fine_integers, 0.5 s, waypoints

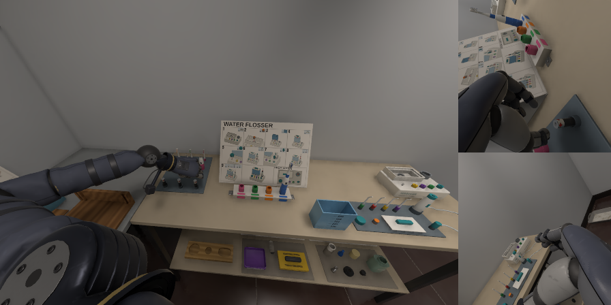R 338 -470 290, 71 67 -21, 69 -72 3, 96, tips 15 -12 123, 21 106 124, 4 106 125, -13 107 122, -28 104 102. L 421 447 94, 46 27 -85, -51 86 0, 20, tips 15 -22 124, 15 -72 126, 6 -43 74, -10 -40 66, -21 -39 60. Base. Head 36 36. Camera 121 51 567, 66 47 -59, 58 -81 0
33791,-47027,29010,-19827,-8305,-16195,9600,1493,-1202,12307,2112,10563,12425,394,10632,12533,-1255,10667,12163,-2815,10435,10223,42052,44723,9449,-6879,25024,1956,2033,1518,-2219,12435,1499,-7176,12557,648,-4328,7366,-971,-4009,6615,-2100,-3882,5977,0,0,0,6210,6272

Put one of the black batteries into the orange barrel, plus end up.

33843,-47060,28982,-19835,-8303,-16191,9600,1492,-1200,12307,2112,10562,12425,393,10631,12533,-1256,10666,12164,-2815,10434,10224,41861,45634,8177,-6863,25041,2013,2064,1510,-2244,12421,1490,-7214,12565,644,-4341,7390,-978,-4020,6547,-2077,-3872,5982,-1,1,-4,6198,6272
